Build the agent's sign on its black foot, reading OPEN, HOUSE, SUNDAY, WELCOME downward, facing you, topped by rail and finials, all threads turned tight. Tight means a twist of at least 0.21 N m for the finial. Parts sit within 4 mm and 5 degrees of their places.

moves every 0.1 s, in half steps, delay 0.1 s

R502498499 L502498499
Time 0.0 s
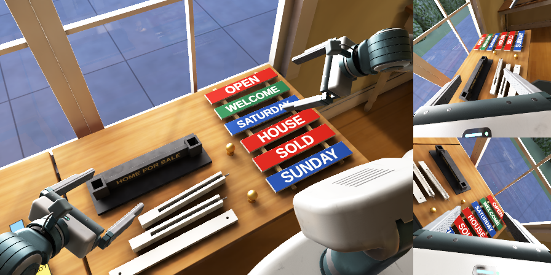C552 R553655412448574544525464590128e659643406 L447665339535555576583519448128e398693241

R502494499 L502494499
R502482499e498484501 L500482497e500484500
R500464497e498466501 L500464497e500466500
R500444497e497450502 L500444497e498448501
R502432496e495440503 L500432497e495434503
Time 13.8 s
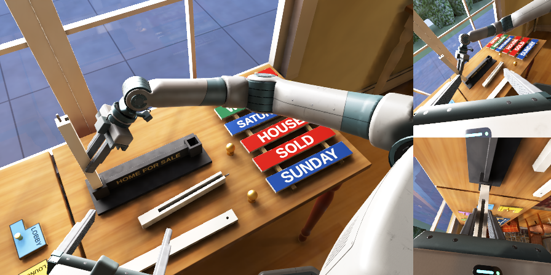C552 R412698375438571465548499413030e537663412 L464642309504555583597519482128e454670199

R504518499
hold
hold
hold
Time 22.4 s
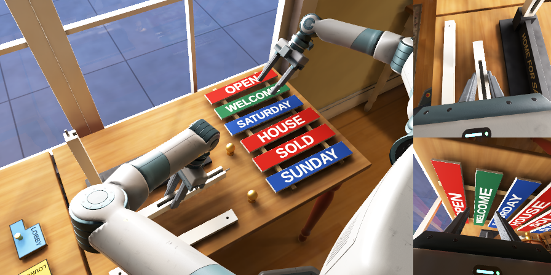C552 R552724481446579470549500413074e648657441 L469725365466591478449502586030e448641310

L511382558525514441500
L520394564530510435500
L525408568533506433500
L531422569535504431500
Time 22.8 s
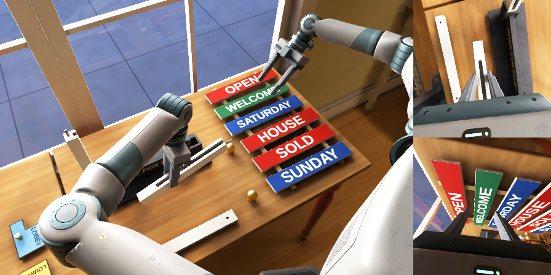C552 R552724481446579470549500413074e648657441 L471708375497600492455506589030e442635301

L534432569535502431500
L537438570534500430500
L539440570532498431500
L541440576532496431500
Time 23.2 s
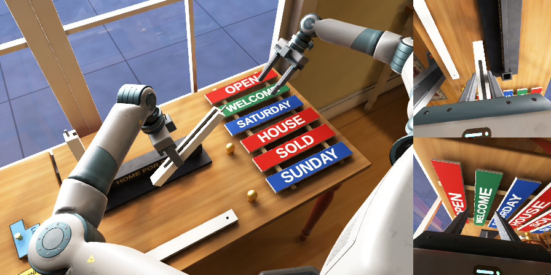C552 R552724481446579470549500413074e648657441 L477698386534593510458506591030e440641295

L542440581533492433500
L538448593536490433500
L532458605537488435500
L525472609539488441500
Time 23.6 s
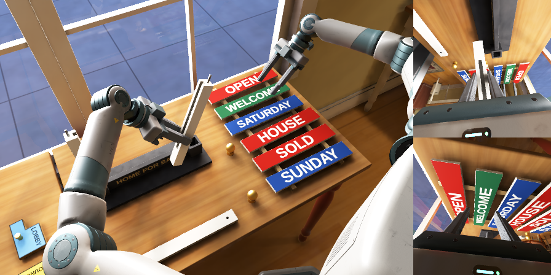C552 R552724481446579470549500413074e648657441 L483690400565571527457505590030e444652297

L520486605538486449500
L514512578529488465500
L507532549518492477500
L503532522
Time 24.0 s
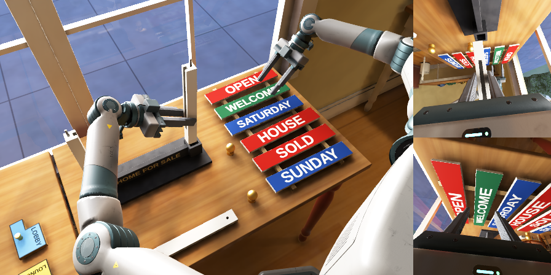C552 R552724481446579470549500413074e648657441 L486690415577549541452501588030e451663303

hold
hold
hold
L502498496
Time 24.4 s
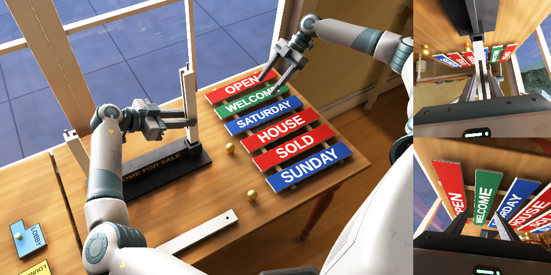C552 R552724481446579470549500413074e648657441 L486693416577547543451500587030e452665304

hold
L502498496
L500506497
L500516497500498503500
L500522497
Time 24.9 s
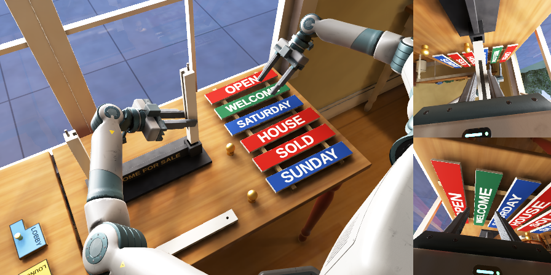C552 R552724481446579470549500413074e648657441 L486694416577547543451500587030e453666304

L500524497
L499524496500500500500
L500522497
L502516496
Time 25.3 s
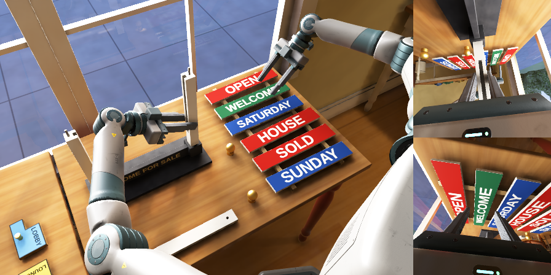C552 R552723481446579470549500413074e648657441 L486698416577548543451500587030e453667304

L502512496
hold
hold
hold
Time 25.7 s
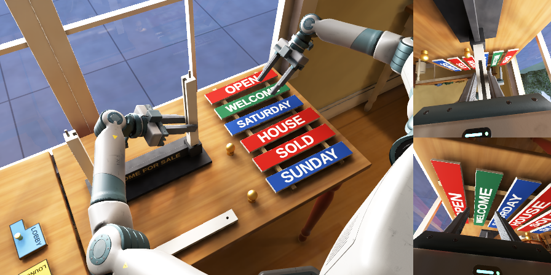C552 R552724481446579470549500413074e648657441 L486700416577548543451500587030e454668304

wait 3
R497512495 L500510497
R491526491 L500524497
R488542489 L500538497
R488548489 L500544497
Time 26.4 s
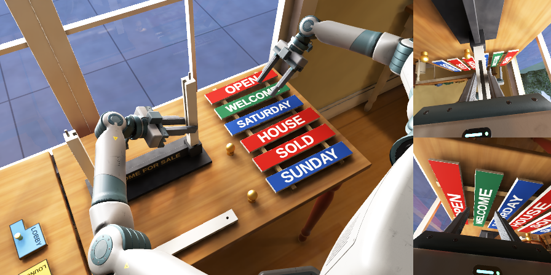C552 R551727481446579470549500413074e647659441 L486703416577548543451500587030e455669304

R488548489 L502544496
R488542489 L502540496
R491528491 L502526496
R497514495502500499460 L502514496500500500526
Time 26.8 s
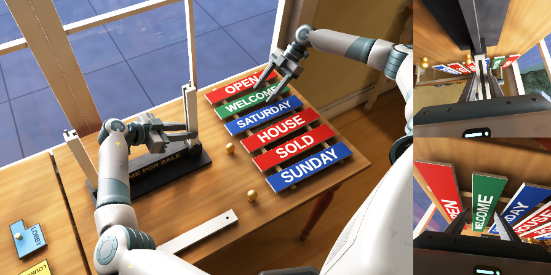C552 R549734479446579470549500413074e644663440 L486710416577548543451500587030e456672304

R499504496500500500460
R500500497500500500460
R500498497500500500490
R500498497500502500490
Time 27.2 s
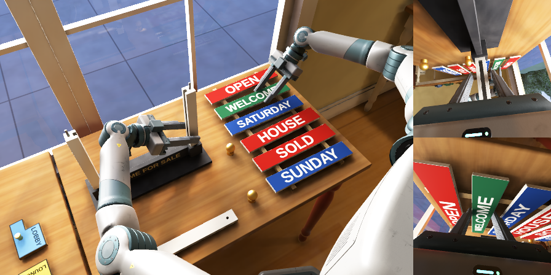C552 R549735479446579470549500413057e644663440 L486710416577548543451500587056e457672305

R500498497500502500490
R500494497 L498494497
R498470497e499484508 L489472491
R492442499 L477450484502502503500
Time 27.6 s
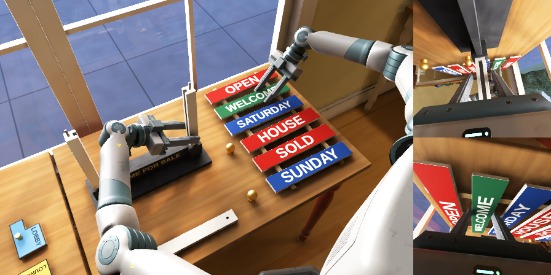C552 R549734479446579470548500412057e645663440 L485709416577548543451500587056e456672304

R462410502502500499500 L463448479507512517500
R430394505 L456464475516524533500
R398390511504502499500 L451498476522538553500
R375394514504504499500 L448524478524550566500
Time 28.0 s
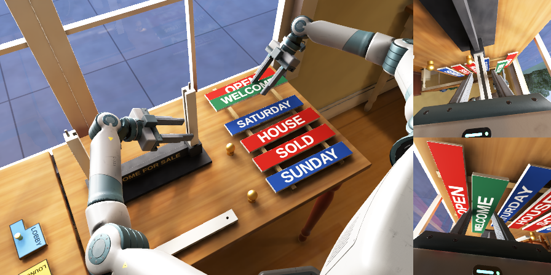C552 R540720480447580471548500412057e640659443 L479704413573556539461488591056e452665304

R364394512507504500500 L445522477526560572500
R361394507507504500500 L442502473525568573500
R362392502510504500500 L441470468529578570500
R363388496510504500500 L443444467532586566478
